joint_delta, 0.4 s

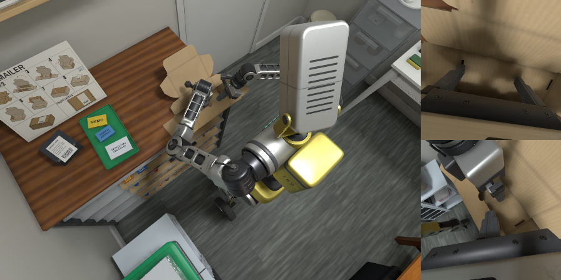R joints 39 43 -57 114 62 -62 -11, 416 -67 914, 23 54 -81, 92 -38 1, 0. L joints 54 14 -70 86 47 -92 61, 464 27 876, 15 0 -99, -3 -100 0, 110. Torso joints 474. Base. Camera 26 400 1921, 23 -26 -94, -66 -75 5

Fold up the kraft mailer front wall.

R497496495489496501499500 L498495490487496498496501 T499 B500500500
